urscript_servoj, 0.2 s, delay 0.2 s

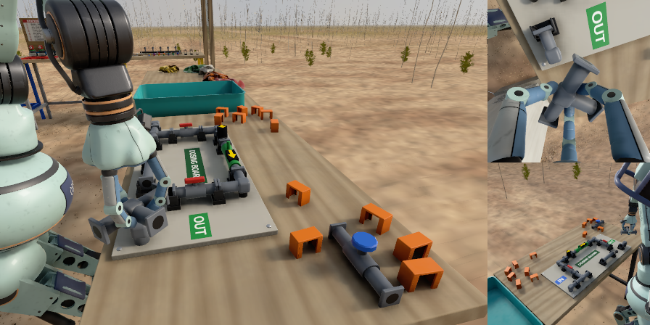R joints 67 24 107 14 44 -13, 180 -440 937, 4 -2 -100, 44 -90 3, 31, tips 0 -27 146, 18 11 146, -19 12 146. Torso joints 251. Base. Camera 151 -844 1197, 43 79 -43, 88 -48 -1
servoj([1.1696, 0.4269, 1.8686, 0.2497, 0.7701, -0.2282])
rq_move(200)
set_thumb([0.000, -0.027, 0.146])
set_index([0.018, 0.011, 0.146])
set_middle([-0.019, 0.012, 0.146])
set_torso([0.251])
set_base([0.000, 0.000, 0.0000])

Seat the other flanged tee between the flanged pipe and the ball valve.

servoj([1.0625, 0.2333, 2.1072, 0.3074, 0.6937, -0.6248])
rq_move(226)
set_thumb([0.000, -0.008, 0.138])
set_index([-0.002, -0.003, 0.134])
set_middle([0.002, -0.004, 0.134])
set_base([0.000, 0.000, -0.0001])
